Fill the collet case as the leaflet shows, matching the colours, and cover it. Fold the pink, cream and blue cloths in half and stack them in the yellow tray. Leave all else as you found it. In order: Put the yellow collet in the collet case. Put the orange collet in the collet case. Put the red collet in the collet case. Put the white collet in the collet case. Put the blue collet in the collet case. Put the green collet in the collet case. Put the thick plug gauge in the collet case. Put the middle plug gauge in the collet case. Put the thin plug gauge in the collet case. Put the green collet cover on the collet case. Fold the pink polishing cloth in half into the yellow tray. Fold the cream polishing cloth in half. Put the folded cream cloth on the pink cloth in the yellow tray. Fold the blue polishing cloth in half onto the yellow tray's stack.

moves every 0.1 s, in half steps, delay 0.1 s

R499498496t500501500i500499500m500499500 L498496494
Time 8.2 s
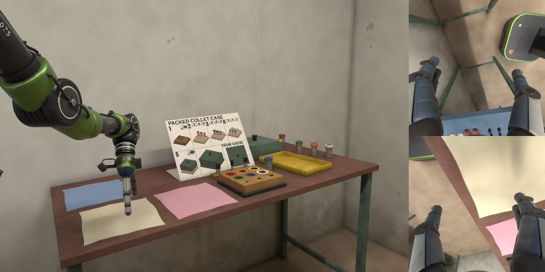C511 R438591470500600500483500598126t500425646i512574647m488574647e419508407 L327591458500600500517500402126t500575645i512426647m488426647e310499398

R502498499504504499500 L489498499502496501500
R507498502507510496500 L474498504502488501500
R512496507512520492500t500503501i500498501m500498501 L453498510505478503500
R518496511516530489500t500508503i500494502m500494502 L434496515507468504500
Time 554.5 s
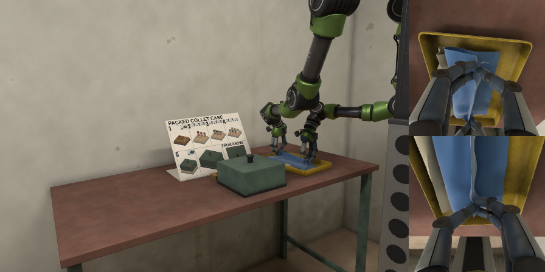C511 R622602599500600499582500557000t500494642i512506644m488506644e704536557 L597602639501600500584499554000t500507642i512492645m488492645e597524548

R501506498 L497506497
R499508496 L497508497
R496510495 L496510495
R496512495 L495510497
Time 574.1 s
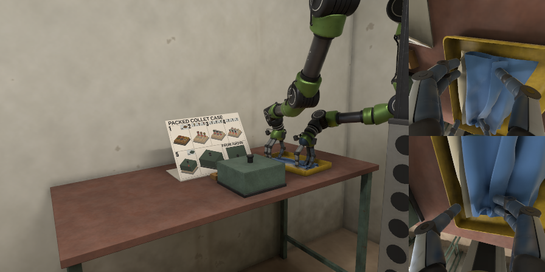C511 R613607594478597488580525555059t500462645i512537647m488540647e704536557 L589607635478597487582526552063t500542646i512462647m488462647e599522551

R499484498m500497500 L499486498
R502480499 L501480498500500500500
R504474501501500498500m500499500 L502474499501500498500
R507472502 L504472501t500501500
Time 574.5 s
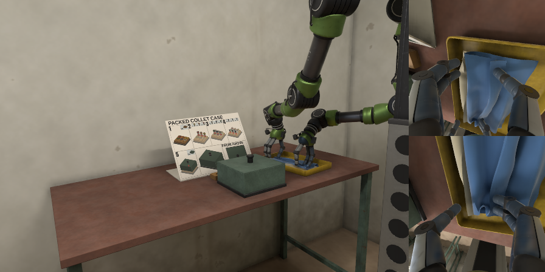C511 R613605594478597488579526555058t500462645i512537647m488537647e704536556 L588605635477597487582526552059t500539646i512462647m488462647e599523550

R507472502503500495500 L504472501503500495500t500501500
R507474502503500495500 L504474501503500495500
R505480503503500495500 L502480501503500495500
R504486501503500495500 L502486499503500495500
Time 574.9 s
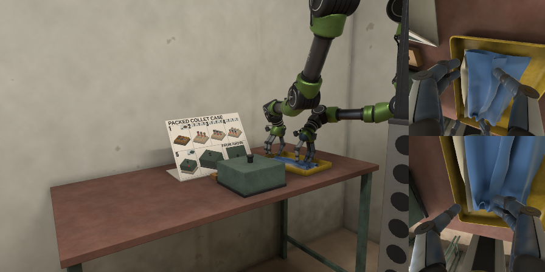C511 R614601594480597489580523555058t500462645i512537647m488537647e705536556 L589601635480597488582523552060t500539646i512462647m488462647e599523549

hold
R501496498501500498500
R499498498
L501498498
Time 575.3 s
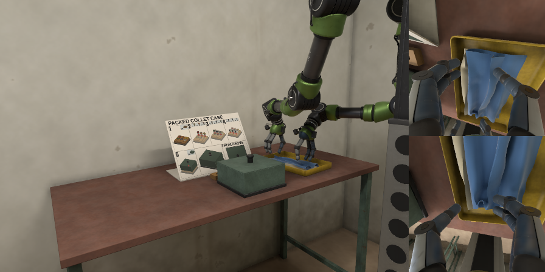C511 R615599595482598490581521555058t500462645i512537647m488537647e705536556 L589600635482598490583521552060t500539646i512462647m488462647e599524548

hold
hold
R502502499501500498500t500502500i500498500m500499500 L502500499501500498500t500498500i500502500m500502500
R505504503503500497500t500507499i500494499m500494499 L504502501503500495500t500493499i500506499m500506499
R507508504504500493500t500505500i500495500m500495500 L507508502506500492500t500495500i500505500m500505500
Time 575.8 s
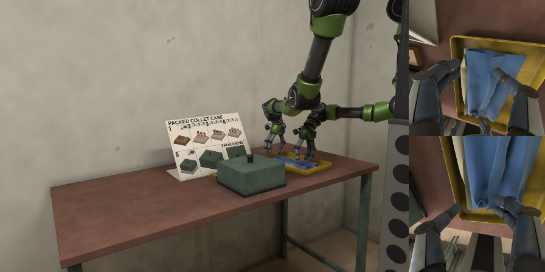C511 R614599595482598490581520555057t500462645i512537647m488537647e705536556 L590600635482598490583521552060t500539646i512462647m488463647e599524548

R508512506507500490500t500508500i500492500m500492500 L511512503507498488500t500492500i500508500m500508500
R508516506509500487500t500511501i500488501m500489501 L513516502509498487500t500496500i500505500m500505500
R508518506507500488500t500502500i500498500m500498500 L515518502509500487500t500492500i500508500m500508500
R508520506507500488500t500509498i500493498m500493498 L513520502507500490500t500495500i500505500m500505500
